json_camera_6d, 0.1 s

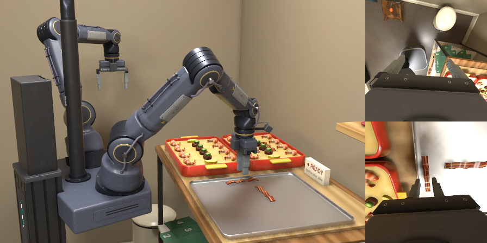R 211 167 1484, -1 97 25, 31 24 -92, 30. L -319 -159 1931, 0 97 26, 95 -8 31, 110. Base. Camera 601, 0 -97 -25
{"right": {"position": [0.211, 0.167, 1.484], "rotation": [0.952, -0.072, 0.298, 0.306, 0.244, -0.920], "gripper": 0.030}, "left": {"position": [-0.319, -0.159, 1.931], "rotation": [-0.315, -0.243, 0.917, 0.949, -0.078, 0.305], "gripper": 0.110}, "base": [0.000, 0.000, 0.000]}

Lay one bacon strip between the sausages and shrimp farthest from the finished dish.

{"right": {"position": [0.213, 0.175, 1.483], "rotation": [0.952, -0.074, 0.296, 0.305, 0.241, -0.921], "gripper": 0.030}, "left": {"position": [-0.319, -0.159, 1.931], "rotation": [-0.315, -0.244, 0.917, 0.949, -0.078, 0.305], "gripper": 0.110}, "base": [0.000, 0.000, 0.000]}
